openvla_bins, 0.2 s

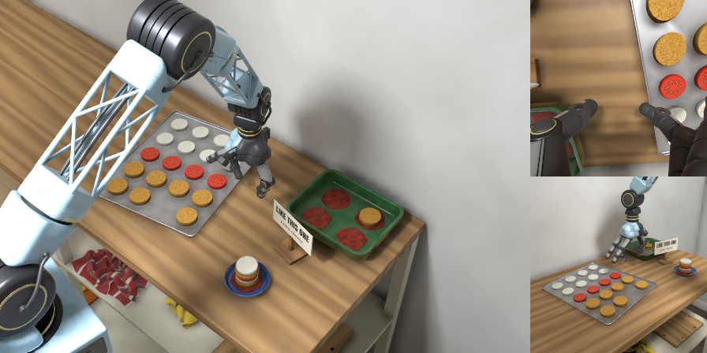R -41 13 1769, -2 70 71, -68 -53 50, 65, tips 0 -45 176, 30 125 157, 0 43 178, -30 125 157. Base. Camera 2195, 1 -71 -70

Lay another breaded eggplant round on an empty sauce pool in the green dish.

91 124 135 128 145 145 110 128 128 128 128 128 128 128 128 128 128 128 128 128 128 128
